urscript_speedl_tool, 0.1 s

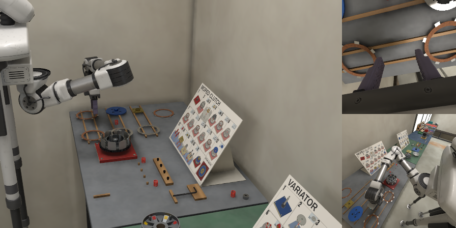R -348 809 1895, 0 100 0, 30 0 -95, 58. Base. Camera 903, 1 40 92, 100 -3 0

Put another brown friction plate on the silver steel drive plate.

speedl(in_tool([-0.046, -0.266, 0.079, -0.04, 0.02, 0.08]), a=5)
rq_move(120)
set_base([0.000, 0.000, 0.00])
